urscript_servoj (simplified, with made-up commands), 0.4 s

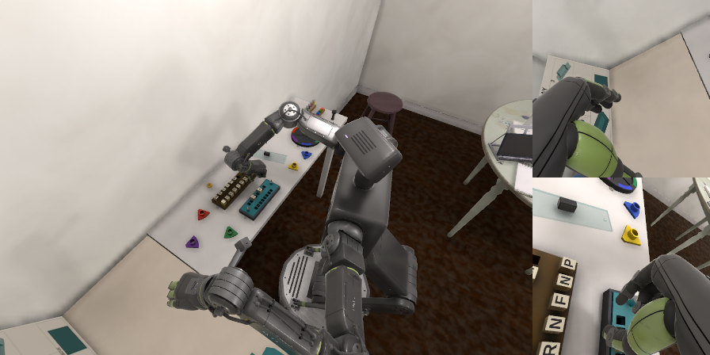R joints 104 13 -117 79 -68 108 5, 452 -137 79, -1 -2 -100, -57 -82 2, 15, tips 15 25 124, 15 68 126, 6 43 74, -10 40 66, -21 38 59. L joints 29 109 7 94 109 -87 6, 350 491 379, 0 0 -100, -100 0 0, 96, tips 15 12 123, 21 -106 124, 4 -106 125, -13 -107 122, -28 -104 102. Torso joints 345. Base. Camera 131 643 1087, 21 -60 -77, -94 -33 0
right: servoj([1.8066, 0.2249, -2.0361, 1.3869, -1.1941, 1.8852, 0.0828])
right: rq_move(215)
right: set_thumb([0.015, 0.025, 0.124])
right: set_index([0.015, 0.068, 0.126])
right: set_middle([0.006, 0.043, 0.074])
right: set_ring([-0.010, 0.040, 0.066])
right: set_little([-0.021, 0.038, 0.059])
left: servoj([0.5081, 1.9101, 0.1187, 1.6469, 1.9038, -1.5202, 0.1108])
left: rq_move(0)
left: set_thumb([0.015, 0.012, 0.123])
left: set_index([0.021, -0.106, 0.124])
left: set_middle([0.004, -0.106, 0.125])
left: set_ring([-0.013, -0.107, 0.122])
left: set_little([-0.028, -0.104, 0.102])
set_torso([0.345])
set_base([0.000, 0.000, 0.0000])

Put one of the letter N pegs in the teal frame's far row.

right: servoj([1.9348, 0.3014, -2.1408, 1.7133, -1.5556, 1.6966, -0.4379])
right: rq_move(214)
right: set_little([-0.021, 0.039, 0.059])
left: servoj([0.5024, 1.9137, 0.1230, 1.6443, 1.9070, -1.5190, 0.1102])
set_base([0.000, 0.000, 0.0001])
